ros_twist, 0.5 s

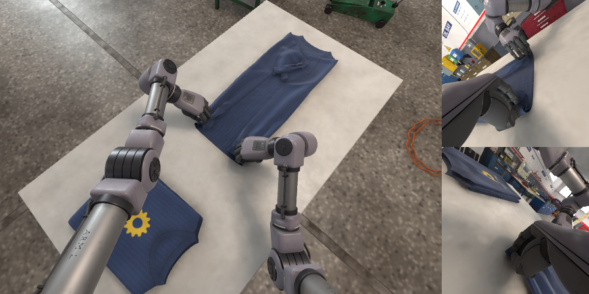R 433 -100 16, 5 13 -99, 20 97 14, 0, tips 16 49 117, 22 60 122, 5 60 122, -12 64 122, -32 64 110. L 605 68 16, 0 -14 -99, 27 95 -14, 0, tips 16 -49 117, 22 -61 123, 5 -62 123, -12 -64 122, -32 -65 110. Base. Camera 216 -2 717, 36 -2 -93, -4 -100 0

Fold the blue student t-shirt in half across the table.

right_twist: {linear: {x: 0.002, y: 0.012, z: -0.009}, angular: {x: 0.00, y: 0.00, z: 0.00}}
right_gripper: {position: 0.000}
right_thumb: {thumb_x: 0.001, thumb_y: 0.007, thumb_z: -0.002}
right_index: {index_x: -0.001, index_y: -0.011, index_z: -0.001}
right_middle: {middle_x: 0.000, middle_y: -0.009, middle_z: -0.001}
right_ring: {ring_x: 0.001, ring_y: -0.010, ring_z: 0.000}
right_little: {little_x: 0.002, little_y: -0.010, little_z: 0.000}
left_twist: {linear: {x: -0.003, y: -0.010, z: -0.003}, angular: {x: 0.00, y: 0.00, z: 0.00}}
left_gripper: {position: 0.000}
left_thumb: {thumb_x: 0.000, thumb_y: -0.008, thumb_z: -0.002}
left_index: {index_x: -0.002, index_y: 0.011, index_z: -0.002}
left_middle: {middle_x: 0.000, middle_y: 0.010, middle_z: -0.003}
left_ring: {ring_x: 0.001, ring_y: 0.011, ring_z: 0.000}
left_little: {little_x: 0.002, little_y: 0.010, little_z: 0.000}
cmd_vel: {linear: {x: 0.000, y: 0.000}, angular: {z: 0.000}}
